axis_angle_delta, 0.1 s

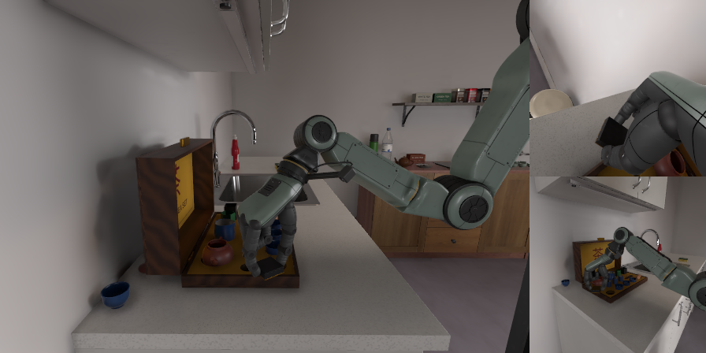R 636 119 78, 1 0 -100, 82 57 1, 22, tips 20 27 148, 20 83 150, 8 54 76, -13 51 68. Base. Camera 628 582 354, 3 -97 -23, -100 -3 0

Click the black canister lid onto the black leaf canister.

position: 1.6 -4.6 1.2; rotation: 0.01 0.11 -0.99 4.5; gripper: 0.7; thumb: 0.2 1.9 -0.4; index: 0.3 -1.9 -0.4; middle: 0.0 0.0 0.0; ring: 0.0 0.0 0.0
